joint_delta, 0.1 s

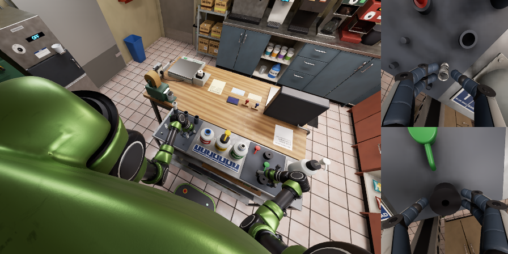R joints 27 1 86 38 -98 75, 435 -329 32, 0 -1 -100, -18 -98 1, 63, tips 0 -40 146, 12 40 147, -12 40 147. L joints 15 0 89 36 -79 103, 478 268 40, -3 5 -100, 53 -85 -6, 24, tips 0 21 145, 12 -20 147, -12 -21 147. Torso joints 832. Base. Camera 92 32 933, 44 24 -86, 48 -88 0

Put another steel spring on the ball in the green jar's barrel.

R500500500500500500501t500500500i500501500m500500500 L501500497501503497501t500500500i500499500m500500500 B500500500
